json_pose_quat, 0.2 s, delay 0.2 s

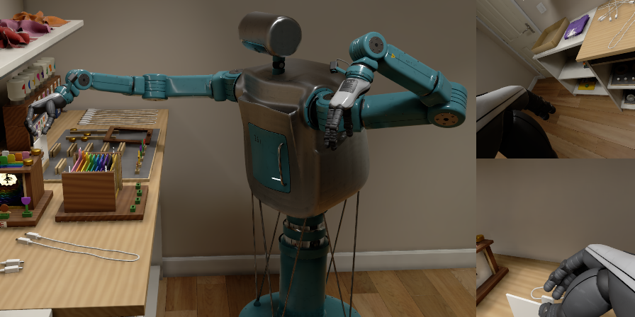R 747 -382 137, 34 62 -71, 86 -50 -2, 15, tips 15 32 124, 24 62 125, 7 62 125. L 297 469 246, 0 0 -100, -91 -42 0, 96, tips 15 12 123, 21 -106 124, 4 -106 125. Base. Camera 1284 1536 638, -53 -80 -30, -84 55 1
{"right": {"position": [0.747, -0.382, 0.137], "rotation": [0.199, -0.804, -0.458, -0.325], "gripper": 0.015, "thumb": [0.015, 0.032, 0.124], "index": [0.024, 0.062, 0.125], "middle": [0.007, 0.062, 0.125]}, "left": {"position": [0.297, 0.469, 0.246], "rotation": [0.001, 0.843, -0.537, 0.000], "gripper": 0.096, "thumb": [0.015, 0.012, 0.123], "index": [0.021, -0.106, 0.124], "middle": [0.004, -0.106, 0.125]}, "base": [0.000, 0.000, 0.000]}

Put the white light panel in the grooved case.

{"right": {"position": [0.747, -0.382, 0.129], "gripper": 0.012, "thumb": [0.015, 0.034, 0.124], "index": [0.024, 0.059, 0.125], "middle": [0.007, 0.059, 0.125]}}
